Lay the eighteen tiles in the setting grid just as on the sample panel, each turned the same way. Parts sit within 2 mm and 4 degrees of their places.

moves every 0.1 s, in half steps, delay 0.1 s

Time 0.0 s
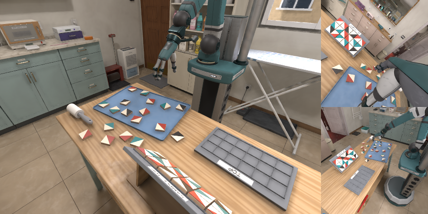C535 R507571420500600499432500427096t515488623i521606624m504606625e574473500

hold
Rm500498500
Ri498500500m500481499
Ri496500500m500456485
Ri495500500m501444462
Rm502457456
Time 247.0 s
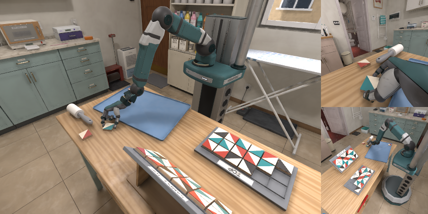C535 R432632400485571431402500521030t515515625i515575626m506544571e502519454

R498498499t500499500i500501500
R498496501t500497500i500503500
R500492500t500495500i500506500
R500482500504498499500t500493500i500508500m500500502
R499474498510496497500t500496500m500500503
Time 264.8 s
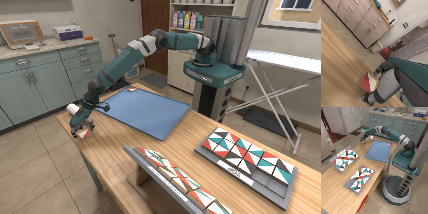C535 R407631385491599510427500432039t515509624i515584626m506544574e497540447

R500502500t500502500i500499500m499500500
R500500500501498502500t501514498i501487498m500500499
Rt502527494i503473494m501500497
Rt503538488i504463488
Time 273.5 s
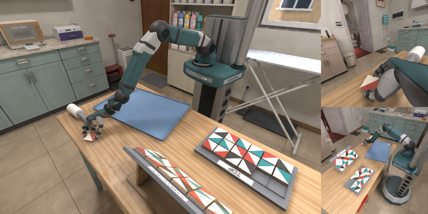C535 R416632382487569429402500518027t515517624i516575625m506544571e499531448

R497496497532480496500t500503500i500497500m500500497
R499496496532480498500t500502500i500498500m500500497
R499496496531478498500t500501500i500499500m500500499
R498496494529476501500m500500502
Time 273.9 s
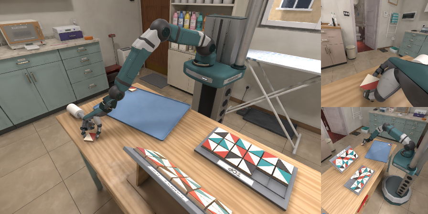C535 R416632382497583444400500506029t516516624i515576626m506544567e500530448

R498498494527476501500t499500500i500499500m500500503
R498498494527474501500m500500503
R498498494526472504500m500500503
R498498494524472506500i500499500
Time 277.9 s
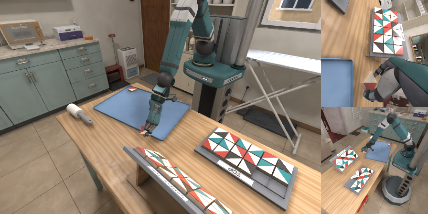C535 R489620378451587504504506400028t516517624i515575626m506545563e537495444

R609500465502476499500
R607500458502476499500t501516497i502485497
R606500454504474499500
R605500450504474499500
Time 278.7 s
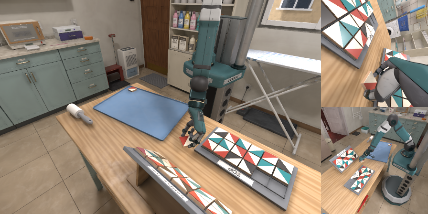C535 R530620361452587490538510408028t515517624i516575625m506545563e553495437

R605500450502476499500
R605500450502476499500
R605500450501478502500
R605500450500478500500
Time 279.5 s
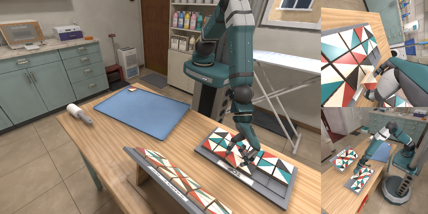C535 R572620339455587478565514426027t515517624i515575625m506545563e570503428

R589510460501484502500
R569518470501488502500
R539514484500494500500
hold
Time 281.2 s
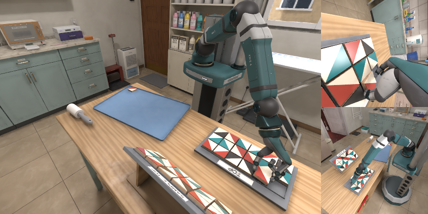C535 R592627329457585469576515437028t515517624i515575625m506545563e579513422

R501502502t500504500i500497500
R501498502t500499500i500501500
Rt500497500i500503500
R500496500t500495500i501505500
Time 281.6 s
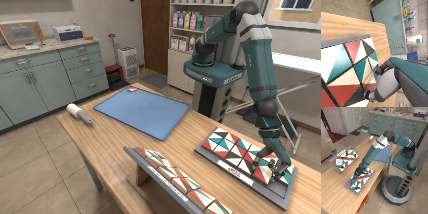C535 R592627329457585469576515437029t515516625i514576626m506545563e579513422

Rt500494500i501508500m500499505
Rt500497500i500506500m500498507
Ri500503500m500499509
hold
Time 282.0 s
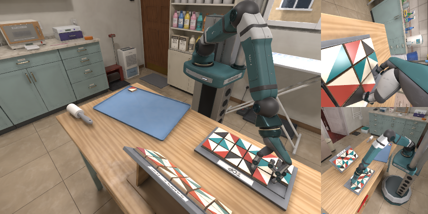C535 R592626329457585469576515437038t515510624i515583626m506543567e580513422

R498494501t500499500i500501500m500501504
R498464501501502498500
R500428500503506495500
R499402498507510494500m500500501
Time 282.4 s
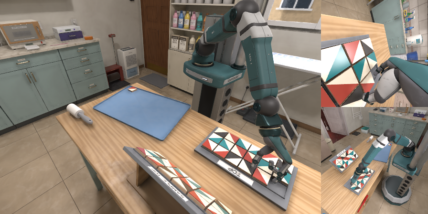C535 R592624329457585470576515436039t515510624i515584626m506544573e579511423

R499394498508512492500
R497392497508514492500
R494392500508516490500
R481398507508518490500
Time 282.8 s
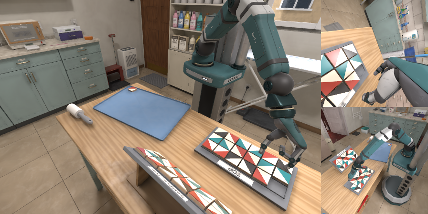C535 R592602329460589477571514431039t515510624i515584626m506544574e577501431

R462412520508520490500
R437440537506526490500
R418468550506530490500
R409488555506532490500
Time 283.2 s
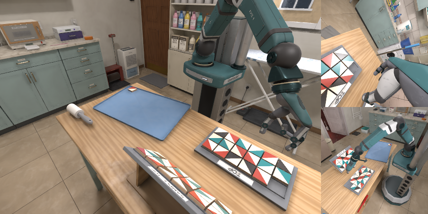C535 R585584334464592487560513421039t515510624i515584626m506544574e573492440

R405496556506534490500
R405500556505536488500
R405500556503536489500
R406498553504536491500
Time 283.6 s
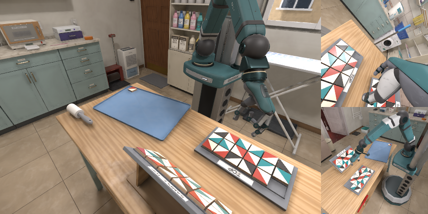C535 R564583348471596500537511408039t515510624i515584626m506544574e565484451

R408498553504536491500
R410500552501536489500
R410502552501536489500
R412500552502536491500
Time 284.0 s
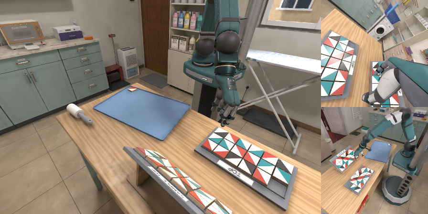C535 R548583358479598507515510402039t515510624i515584626m506544574e561481457

R414500549500536492500
R416500551498536492500
R418498550498536492500
R418500550498536492500
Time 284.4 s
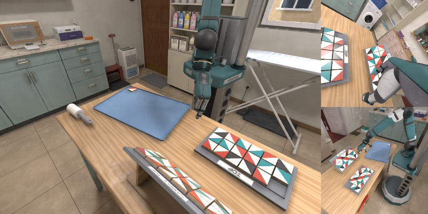C535 R531583369489599510489509401039t515510624i515584626m506544574e558479463

R418500550498536492500
R419500552498536492500
R423500555496536493500
R429498560494536493500
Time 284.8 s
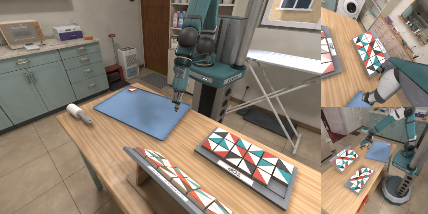C535 R516583379498599510464509407039t515510624i515584626m506544574e555478468

R433500569494536493500
R442500577494536493500
R449500582494536493500
R454498584495534495500
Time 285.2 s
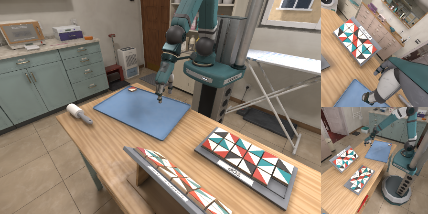C535 R503583393506600505441508420039t515510624i515584626m506544574e554476474

R456500586495534495500
R459500587493536496500
R459500587493536496500
R460500585493536496500
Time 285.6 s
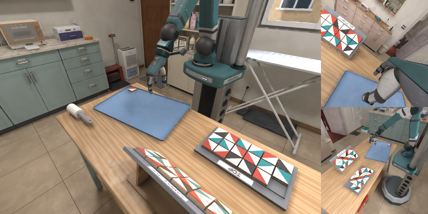C535 R494583412511599496420506440039t515510624i515584626m506544574e558474484

R460500585493536496500
R462500584493536498500
R462500584493536498500
R462500584494536500500
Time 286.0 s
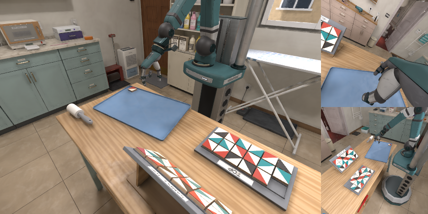C535 R487583429512598486407506463039t515510624i515584626m506544574e562473489

R462500584492536500500
R465500586492536500500
R465500586492536500500
R465502586492536502500
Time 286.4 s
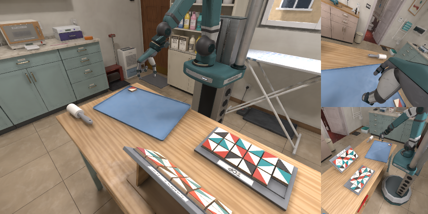C535 R481583443508597478401505486039t515510624i515584626m506544574e564473491

R465502586492536502500
R465500588492536502500
R466500590492536502500
R464500590493536504500
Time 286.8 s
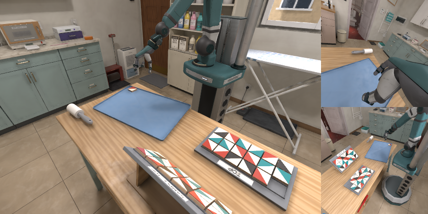C535 R474583459501596470401504512039t515510624i515584626m506544574e565473492

R464500592493536504500
R465500594493536506500
R465502596493536506500
R462502599493536506500
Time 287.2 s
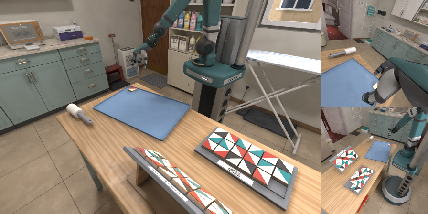C535 R466583477490593465407504538039t515510624i515584626m506544574e563473492

R460506601494536508500
R464522598494534508500
R468542591494532508500
R478570566494524510500
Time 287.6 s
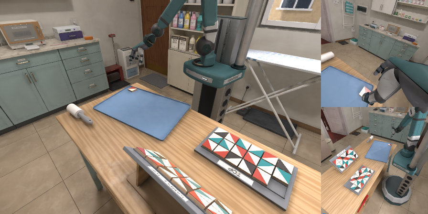C535 R458584496476590464420503560039t515510624i515584626m506544574e556474494

R489596536494518510500
R498608517494512510500
R502610508495510512500
R505602503494508510500
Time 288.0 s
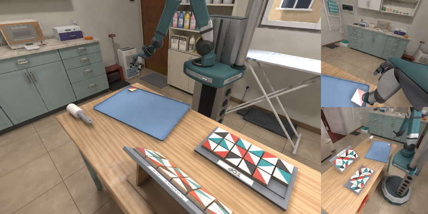C535 R454602505466586463429502571039t515510624i515584626m506544574e534480499

R502586501494506508500
R502550501497504505500
R502518501
R502502501
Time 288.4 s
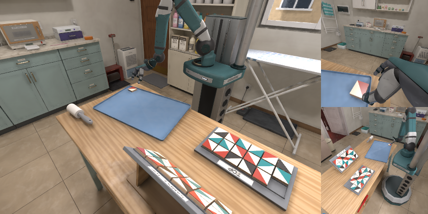C535 R455620505459583462433500574039t515510624i515584626m506544574e515491503

hold
hold
hold
hold
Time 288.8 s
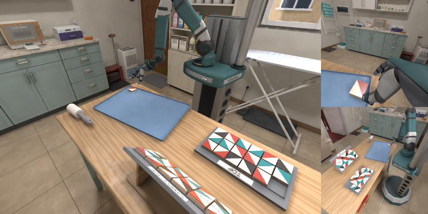C535 R455620505459583462433500574039t515510624i515584626m506544574e515492503

R489508488500496500500
R475516477502492499500
R470526471502490499500
R470534471501490498500
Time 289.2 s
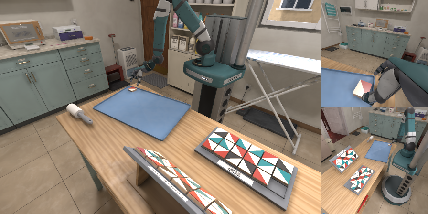C535 R452622502461583461430500571039t515510624i515584626m506544574e512493502

R478540481
R489540490500496500500
R497528497t501508500i501493500m500500499
Rt500504500i500496500m499500500
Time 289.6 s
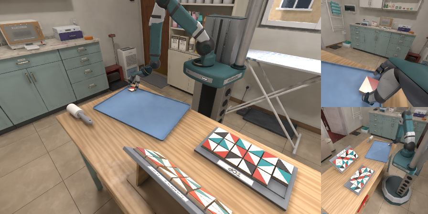C535 R448631499463584460427500568038t515511625i515583626m506544574e504502501

R502502499t500502500i500498500m499500500
R502500499498502501500t501514498i501487498m500500499
Rt502527494i503474494m501500497
Rt500502500i500497500m501500500
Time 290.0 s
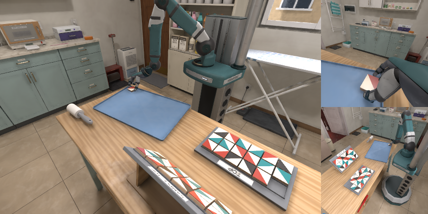C535 R448631499462583460427500569028t515517624i516576625m506544573e503502501

Rt500509499i500488499m500499500
Rt502523495i502476494m500500498
Rt503531491i504468490m500500497
Rt502527494i503474493m500500497
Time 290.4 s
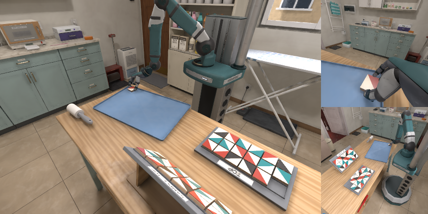C535 R448631499462583460427500569026t515518624i515575625m506543572e503502501

Rt501524494i502476494m500500497
R502502501t501521496i502479495m500500497
Rt501517497i502484497m500500497
Rt500513498i502487498m500500497
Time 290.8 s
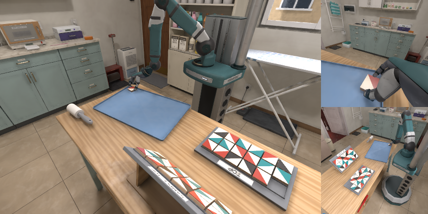C535 R448631499462583460428500569026t516518624i515575625m506543568e503502501

Rt499511498i501489498m500500497
Rt499509499i501491499m500500497
R500500500m500501498
R500498500t499511498i501489498m500501498
R502494491501498502500t499513498i501488498
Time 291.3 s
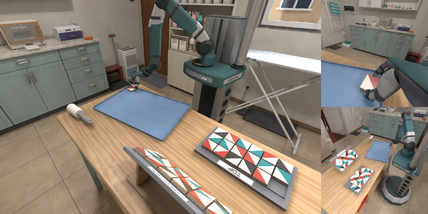C535 R448631499462583460428500569028t516517624i515575626m506544563e504502501

R507488478501494502500t500513498m500501499
R510490468500492500500t501514498i501487498
R511502462500492500500
R508510469500492500500t501507499i501493499
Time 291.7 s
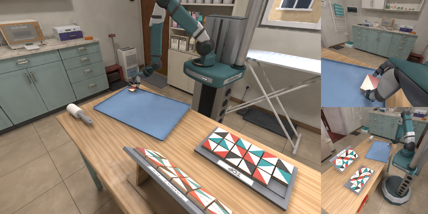C535 R450630493464583458424500565028t514518624i515575625m506545562e504501498

R504510482t500499500i501500500
R500504494505494497500i500501500
R497500497513486488500
R495498497521478484500
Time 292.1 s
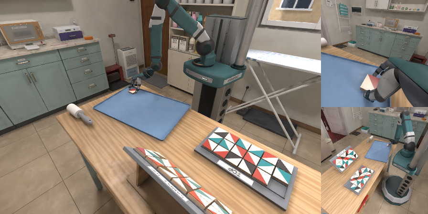C535 R451631491470587460420500560030t515516624i515577626m506545562e504500496

R495496497523474486500
R495496497523472486500
R495498495524470488500
R497498495524470490500i500499500
